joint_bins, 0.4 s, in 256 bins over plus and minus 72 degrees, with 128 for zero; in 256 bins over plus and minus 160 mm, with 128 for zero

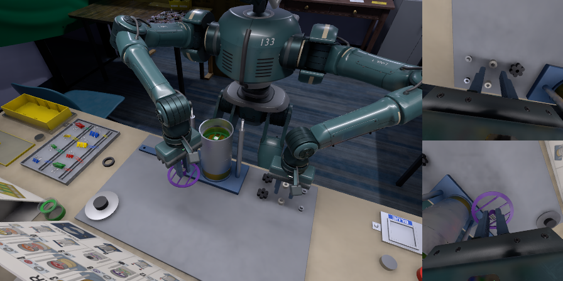R joints 110 13 -115 77 -66 76 -10, 516 -42 148, 0 0 -100, 92 -39 0, 14. L joints 108 52 -123 114 -87 68 59, 409 233 58, 0 0 -100, 0 -100 0, 32. Torso joints 348. Base. Camera 859 208 672, -64 -30 -70, -41 91 -2

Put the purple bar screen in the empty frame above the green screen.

143 128 135 132 138 140 132 0 128 128 128 128 128 128 128 75 128 128 128 128
